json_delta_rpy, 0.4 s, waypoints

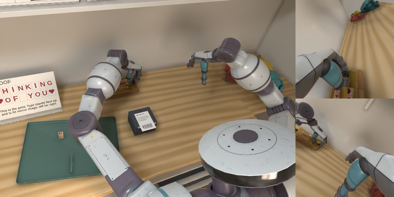R 720 -282 245, 0 0 -100, 100 0 0, 119, tips 21 -14 152, 30 130 154, 6 130 155. L 953 -23 48, 0 0 -100, -44 90 0, 24, tips 22 -36 153, 34 -80 154, 8 -81 154. Base. Camera -13 418 1018, 60 -35 -72, -39 -91 12

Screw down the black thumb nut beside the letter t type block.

{"right": {"position": {"x": -0.2, "y": -0.6, "z": 0.1}, "index": {"index_x": 0.0, "index_y": -0.1, "index_z": 0.0}, "middle": {"middle_x": 0.0, "middle_y": -0.1, "middle_z": 0.0}}, "left": {"position": {"x": -1.7, "y": -1.4, "z": 0.0}, "rotation": {"roll": -0.6, "pitch": 0.0, "yaw": 32.8}, "grip": 0.23, "thumb": {"thumb_x": -0.1, "thumb_y": 1.1, "thumb_z": 0.0}, "index": {"index_x": 0.0, "index_y": -1.9, "index_z": 0.1}, "middle": {"middle_x": 0.0, "middle_y": -1.4, "middle_z": 0.0}}, "base": {"forward": -0.1, "left": -0.1, "turn_left": 0.0}}
